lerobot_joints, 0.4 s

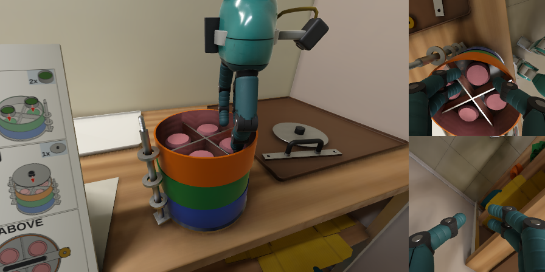R joints 82 77 -75 101 95 -81 -43, 461 -326 143, -1 -1 -100, 9 100 -1, 30, tips 0 -24 145, 12 23 146, -12 23 147. L joints 111 50 -99 115 -86 68 -70, 404 86 149, 11 4 -99, -90 -41 -11, 43, tips 0 31 146, 12 -30 147, -12 -29 146. Torso joints 481. Base. Head 24 30. Camera 190 37 260, 79 36 -50, 41 -91 0
{"right_j1.pos": 82.3, "right_j2.pos": 77.2, "right_j3.pos": -75.4, "right_j4.pos": 100.9, "right_j5.pos": 94.9, "right_j6.pos": -81.4, "right_j7.pos": -43.2, "right_grip.pos": 24, "right_thumb_x.pos": 0.0, "right_thumb_y.pos": -23.9, "right_thumb_z.pos": 145.2, "right_index_x.pos": 11.5, "right_index_y.pos": 23.0, "right_index_z.pos": 146.5, "right_middle_x.pos": -11.5, "right_middle_y.pos": 22.7, "right_middle_z.pos": 146.5, "left_j1.pos": 111.2, "left_j2.pos": 49.7, "left_j3.pos": -99.4, "left_j4.pos": 115.2, "left_j5.pos": -86.0, "left_j6.pos": 67.8, "left_j7.pos": -69.5, "left_grip.pos": 34, "left_thumb_x.pos": 0.0, "left_thumb_y.pos": 31.0, "left_thumb_z.pos": 145.9, "left_index_x.pos": 11.5, "left_index_y.pos": -29.7, "left_index_z.pos": 146.8, "left_middle_x.pos": -11.5, "left_middle_y.pos": -29.3, "left_middle_z.pos": 146.5, "t1.pos": 480.7, "forward.pos": 0.0, "left.pos": 0.0, "turn_left.pos": 0.0, "pan.pos": 24.3, "tilt.pos": 30.1}

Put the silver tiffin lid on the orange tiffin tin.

{"right_j1.pos": 82.3, "right_j2.pos": 77.3, "right_j3.pos": -75.4, "right_j4.pos": 100.9, "right_j5.pos": 94.9, "right_j6.pos": -81.4, "right_j7.pos": -43.2, "right_grip.pos": 24, "right_thumb_x.pos": 0.0, "right_thumb_y.pos": -24.0, "right_thumb_z.pos": 145.6, "right_index_x.pos": 11.5, "right_index_y.pos": 23.2, "right_index_z.pos": 146.7, "right_middle_x.pos": -11.5, "right_middle_y.pos": 22.7, "right_middle_z.pos": 146.8, "left_j1.pos": 112.2, "left_j2.pos": 50.6, "left_j3.pos": -98.8, "left_j4.pos": 115.3, "left_j5.pos": -84.2, "left_j6.pos": 68.9, "left_j7.pos": -65.4, "left_grip.pos": 35, "left_thumb_x.pos": 0.0, "left_thumb_y.pos": 30.7, "left_thumb_z.pos": 146.0, "left_index_x.pos": 11.5, "left_index_y.pos": -29.3, "left_index_z.pos": 146.8, "left_middle_x.pos": -11.5, "left_middle_y.pos": -30.3, "left_middle_z.pos": 146.5, "t1.pos": 480.7, "forward.pos": 0.1, "left.pos": 0.1, "turn_left.pos": 0.0, "pan.pos": 24.3, "tilt.pos": 30.1}
